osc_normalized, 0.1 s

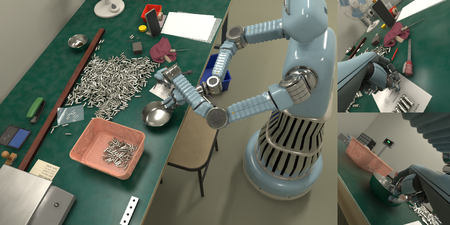R 619 251 804, 41 27 -87, 73 48 48, 0, tips 17 77 124, 25 93 126, 7 95 125, -10 64 58, -22 63 51. L 694 85 779, -13 12 -98, -73 66 18, 5, tips 16 -76 126, 26 -97 127, 7 -97 127, -9 -64 58, -22 -62 51. Camera 213 1018 1996, 28 -51 -81, -93 -35 -10

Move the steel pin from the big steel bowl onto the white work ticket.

[0.000, 0.000, 0.000, 0.000, 0.000, 0.000, 1.00, 0.000, 0.000, 0.000, 0.000, 0.000, 0.000, 0.000, 0.000, 0.000, 0.000, 0.000, 0.000, 0.000, 0.000, 0.000, 0.000, 0.000, 0.000, 0.000, 0.000, 0.000, 0.87, 0.000, 0.015, 0.001, 0.001, -0.016, 0.000, 0.000, -0.016, 0.000, 0.000, 0.000, 0.000, 0.000, 0.000, 0.000]
